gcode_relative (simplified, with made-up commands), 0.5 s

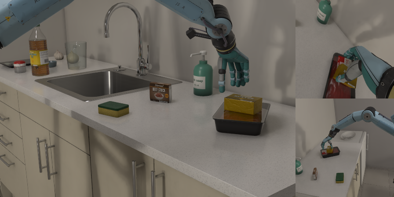R 828 455 1028, 1 0 -100, 46 89 0, 78, tips 15 -1 125, 21 92 125, 4 91 125, -13 92 121, -26 89 109. Camera 768 -833 1326, -15 96 -26, 99 15 -3

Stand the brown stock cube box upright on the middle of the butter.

G91 G1 X-84.6 Y78.3 Z7.5 A0.1 B0.3 C0.7 S74.9
M100 (thumb) 0.0 1.5 0.0
M100 (little) -0.3 1.0 -0.2
